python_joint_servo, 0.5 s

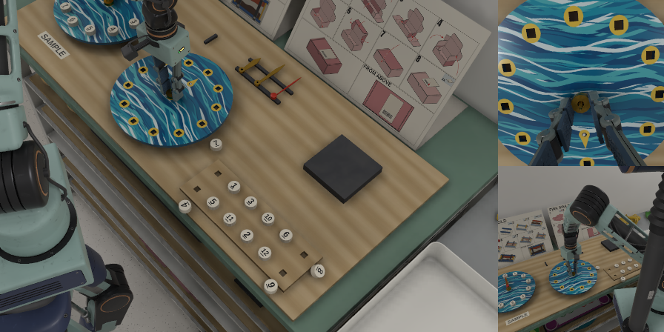R joints -81 46 -47 110 47 46 156, 362 326 67, 0 0 -100, -53 85 0, 23. Torso joints 426. Base. Camera 187 -651 1192, 20 53 -83, 94 -35 0
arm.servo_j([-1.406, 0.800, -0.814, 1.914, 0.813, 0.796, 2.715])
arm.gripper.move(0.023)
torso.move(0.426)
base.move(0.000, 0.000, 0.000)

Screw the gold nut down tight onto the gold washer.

arm.servo_j([-1.406, 0.805, -0.815, 1.911, 0.806, 0.802, 2.713])
arm.gripper.move(0.038)
